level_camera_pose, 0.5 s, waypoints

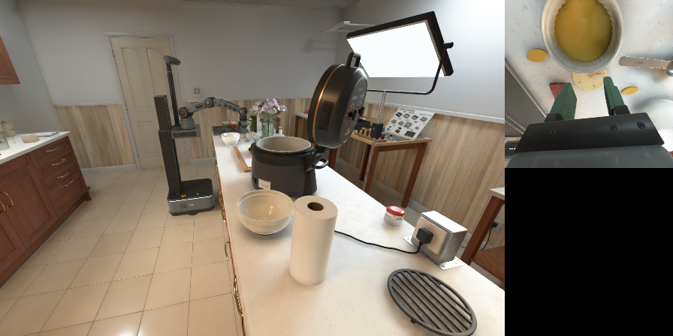R -92 480 2023, 0 100 0, 30 1 -95, 46. Base. Camera 545, 0 40 92, 100 1 0
R477620756500600500530501405046 B500500500

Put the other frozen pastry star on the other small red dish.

R478632755500600500532500405046
